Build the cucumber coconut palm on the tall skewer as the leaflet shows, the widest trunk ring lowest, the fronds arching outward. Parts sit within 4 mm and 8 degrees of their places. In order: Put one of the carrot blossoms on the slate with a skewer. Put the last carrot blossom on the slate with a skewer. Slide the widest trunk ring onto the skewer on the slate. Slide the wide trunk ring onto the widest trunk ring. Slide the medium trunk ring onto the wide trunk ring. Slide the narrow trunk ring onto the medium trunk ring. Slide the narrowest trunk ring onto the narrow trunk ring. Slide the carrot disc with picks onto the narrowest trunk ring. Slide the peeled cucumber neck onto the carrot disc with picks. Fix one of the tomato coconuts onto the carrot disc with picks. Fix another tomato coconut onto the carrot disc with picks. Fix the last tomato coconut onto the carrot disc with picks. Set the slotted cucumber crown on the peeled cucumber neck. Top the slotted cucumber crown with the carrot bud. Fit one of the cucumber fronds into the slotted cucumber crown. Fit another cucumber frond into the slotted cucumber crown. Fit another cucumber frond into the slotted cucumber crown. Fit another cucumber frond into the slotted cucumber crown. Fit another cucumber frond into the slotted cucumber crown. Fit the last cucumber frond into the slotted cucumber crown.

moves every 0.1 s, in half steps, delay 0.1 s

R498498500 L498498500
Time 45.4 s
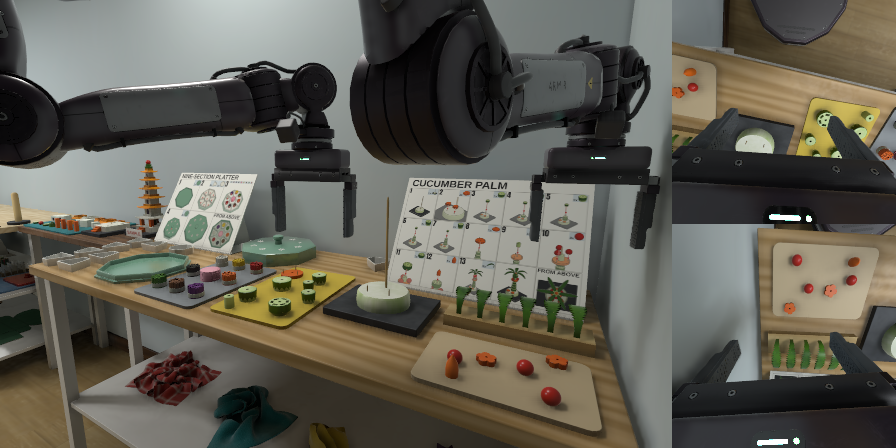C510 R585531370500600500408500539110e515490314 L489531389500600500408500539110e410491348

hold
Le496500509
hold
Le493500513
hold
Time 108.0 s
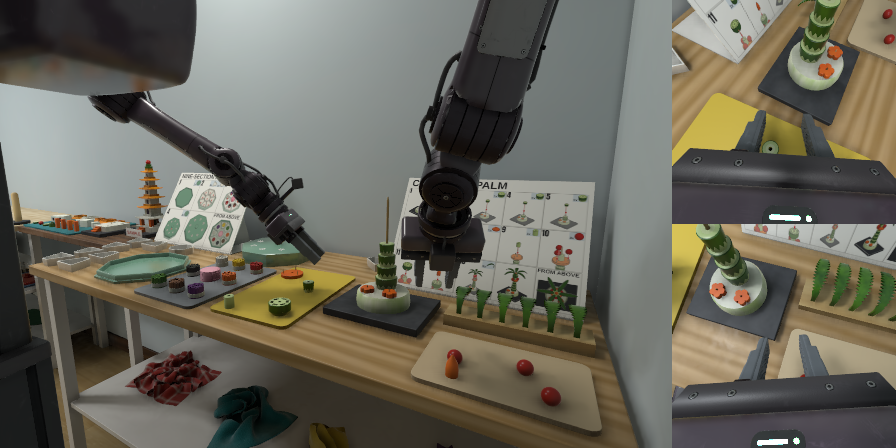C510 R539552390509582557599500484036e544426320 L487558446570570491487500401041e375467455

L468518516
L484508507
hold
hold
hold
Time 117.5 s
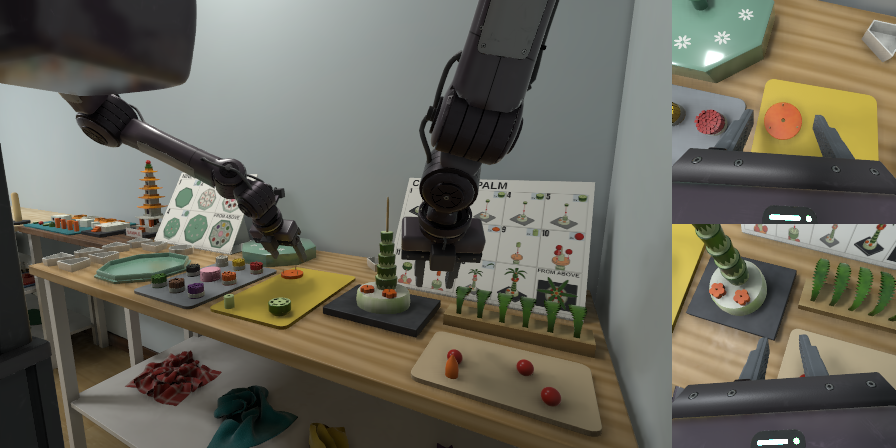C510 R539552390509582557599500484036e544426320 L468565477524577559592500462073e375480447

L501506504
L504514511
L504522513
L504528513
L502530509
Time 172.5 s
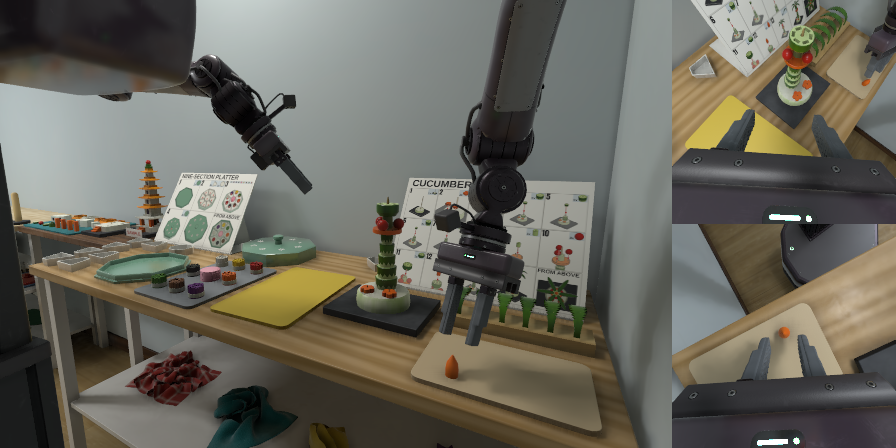C510 R542565367473594479439500579033e548441337 L485517431564576505508500400070e371454460

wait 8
L498498500
hold
hold
hold
R495506495
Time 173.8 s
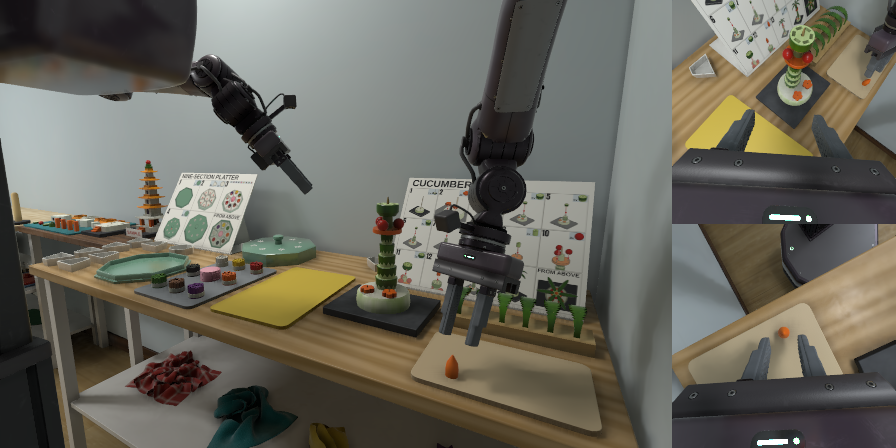C510 R542565367473594479439500579033e548441337 L485517431564577505508500400070e371454460

R489514492
R488524489 L496500499
R488530489e498522510
R491530492e498526512
R495528497
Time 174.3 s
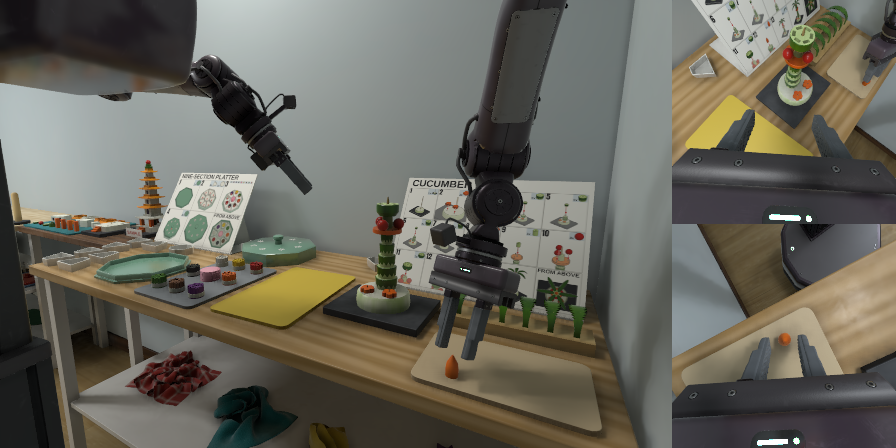C510 R540570366473594479439500579033e547443338 L485517431564576505508500400070e371454460

R496522499
R496518497
R498510500
hold
hold
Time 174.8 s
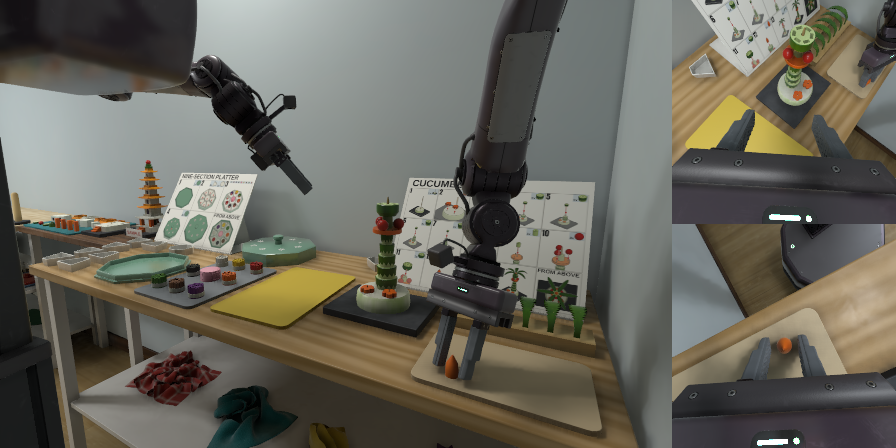C510 R540577365473594479439500579033e547447341 L485517432564577505508500400070e371454460

R498496500500500500482
hold
R498498500
hold
hold
hold
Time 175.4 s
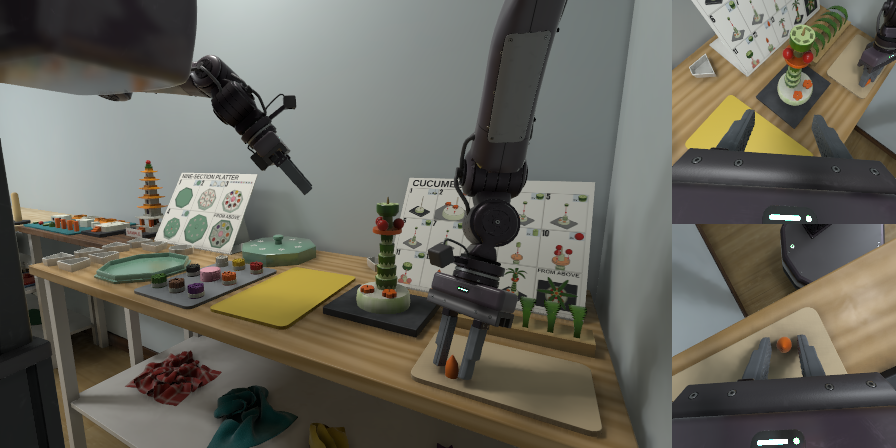C510 R540576365473594479439500579025e547447341 L485517431564577505508500400070e371454460

hold
hold
R498486500500500500497
R498470502
R495448515
R491432533
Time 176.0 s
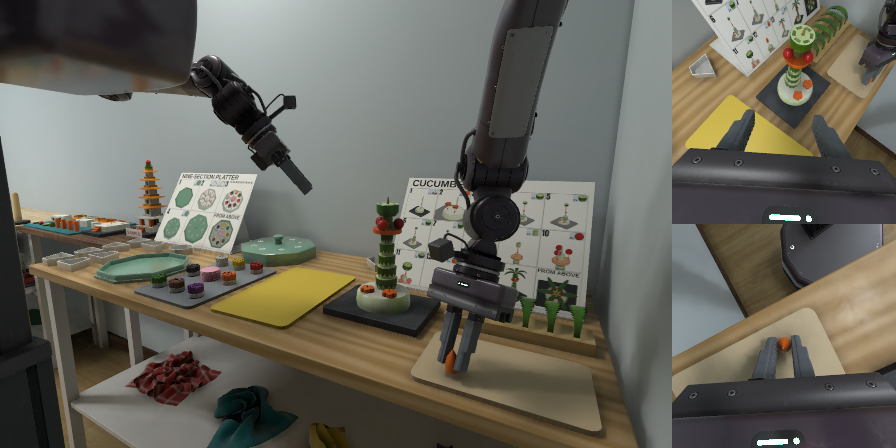C510 R540574366473594479439500579017e547446340 L485517432564577505508500400070e371454460

R490422551
R489418563
R488416571
R488416571 L498498500
R488414569e504482531
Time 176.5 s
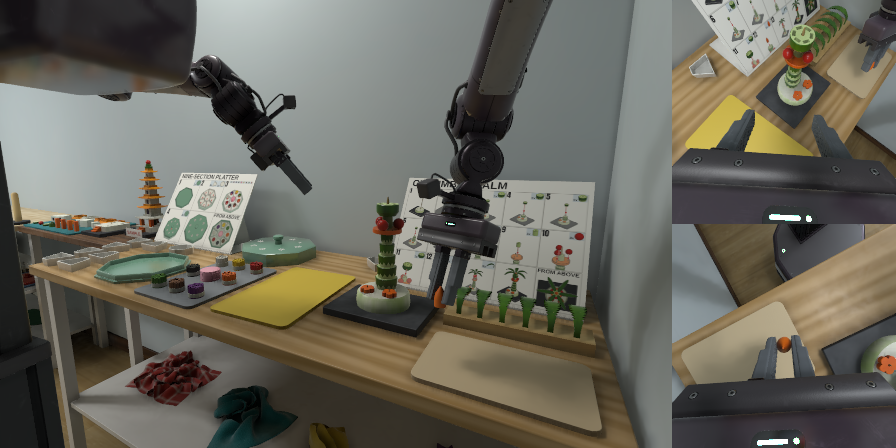C510 R538553380473594479439500579017e548440338 L485517432564576505508500400070e371454460

R486414569e504476542
R486416569e501474545
R486416571e500468553
R485420573e498456563
R486426579e491444578
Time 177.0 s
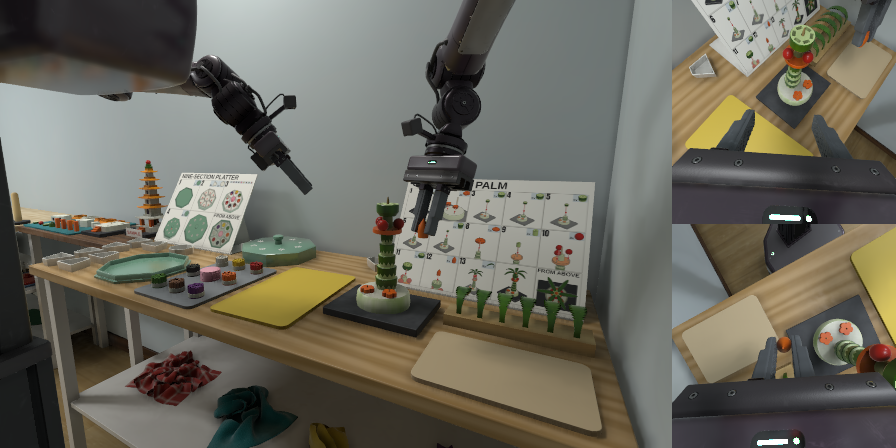C510 R535530399473594479439500579017e548433347 L485517431564577505508500400070e371454460

R487438587e485450587
R485450593e477460593
R484468591e468470598
R485482585e466484589
R490492561e470496569
